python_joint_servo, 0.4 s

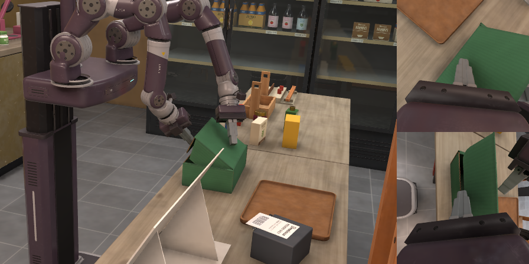R joints -10 30 48 106 -40 -45 122, 408 -23 939, 41 54 -74, 83 13 55, 0. L joints -10 59 3 94 89 26 45, 552 5 946, 28 -50 -82, -87 -49 0, 0. Torso joints 816. Base. Camera 846 -1540 1510, -25 91 -32, 96 28 6
right.servo_j([-0.180, 0.518, 0.839, 1.843, -0.699, -0.787, 2.132])
right.gripper.move(0.000)
left.servo_j([-0.167, 1.031, 0.059, 1.632, 1.559, 0.461, 0.785])
left.gripper.move(0.000)
torso.move(0.816)
base.move(0.000, 0.000, 0.000)

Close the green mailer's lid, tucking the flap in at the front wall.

right.servo_j([-0.164, 0.588, 0.778, 1.763, -0.757, -0.731, 2.196])
left.servo_j([-0.168, 1.032, 0.060, 1.632, 1.560, 0.459, 0.783])
